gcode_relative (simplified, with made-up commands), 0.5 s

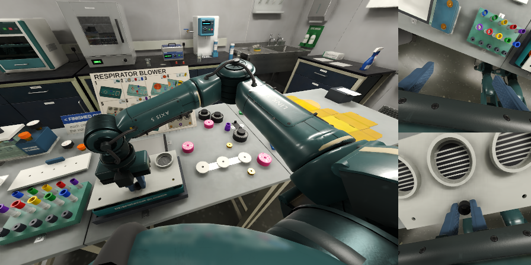R 362 46 93, 0 0 -100, -16 -99 0, 21. L 373 424 265, 0 0 -100, 0 -100 0, 110. Base. Head -26 41. Camera 105 -36 476, 68 -33 -66, -43 -90 0

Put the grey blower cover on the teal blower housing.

T1 G91 G1 X0.0 Y0.2 Z-6.8 A0.0 B0.0 C0.0 S11.7
